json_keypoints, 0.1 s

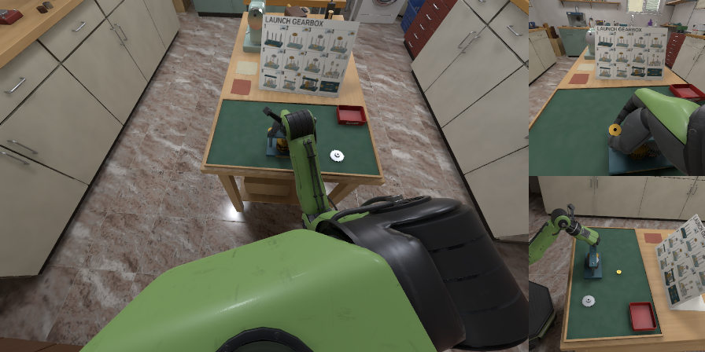R 534 -174 127, 29 40 -87, 73 -68 -7, 9, tips 15 30 124, 15 65 125, 6 44 74, -10 40 65. Base. Camera 110 -19 639, 43 -13 -89, -29 -96 0
{"arm": {"points": [499.1, -222.3, 231.4, 523.4, -163.8, 128.4, 545.0, -183.7, 126.4], "thumb": [15.0, 30.2, 123.7], "index": [15.1, 65.5, 125.1], "middle": [6.4, 43.7, 73.5], "ring": [-10.0, 40.1, 65.2]}, "base": [0.0, 0.0, 0.000]}

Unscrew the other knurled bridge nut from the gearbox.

{"arm": {"points": [523.6, -196.5, 245.5, 526.5, -168.6, 128.4, 544.9, -176.2, 128.7], "thumb": [15.8, 43.4, 120.1], "index": [17.1, 50.5, 121.1], "middle": [6.4, 43.6, 71.2], "ring": [-10.0, 39.8, 62.7]}}
